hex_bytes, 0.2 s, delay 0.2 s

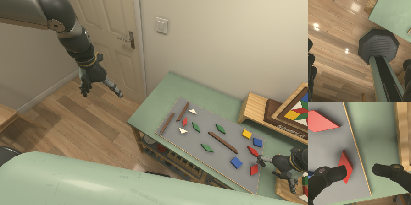R 542 674 84, 0 100 0, 72 0 -69, 33, tips 0 -26 129, 23 103 129, 0 25 131, -23 102 129. L -219 411 345, 0 100 0, 99 0 -17, 126, tips 0 76 145, 23 -74 147, 0 -74 147, -23 -74 147. Base. Camera 732, 0 82 58, 100 0 0

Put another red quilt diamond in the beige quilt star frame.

7CE7A67FB8147FE725BD2800800800800800800800800800800800800800800800800800800000800800800800800800800800800800800800800800800
